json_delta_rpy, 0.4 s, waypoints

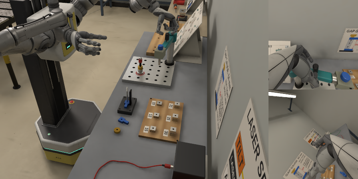R 493 -406 1187, 99 12 -3, 13 -99 8, 104, tips 9 -10 133, 25 112 135, 7 113 135, -11 113 131. L 736 -71 1098, 17 -52 -83, -95 -32 0, 24, tips 15 -22 122, 17 -77 124, 7 -47 80, -11 -43 71. Base. Camera 844 -1266 1621, -19 78 -60, 97 24 0

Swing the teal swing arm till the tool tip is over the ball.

{"right": {"position": {"x": -0.2, "y": 0.4, "z": 0.2}}, "left": {"position": {"x": 1.3, "y": -8.4, "z": -11.8}, "rotation": {"roll": -0.1, "pitch": -0.1, "yaw": 0.0}, "grip": 0.15, "thumb": {"thumb_x": 1.2, "thumb_y": -5.7, "thumb_z": 0.0}, "index": {"index_x": 1.4, "index_y": 8.0, "index_z": 0.0}, "middle": {"middle_x": 0.0, "middle_y": 0.0, "middle_z": -0.3}, "ring": {"ring_x": 0.0, "ring_y": 0.0, "ring_z": 0.1}}}
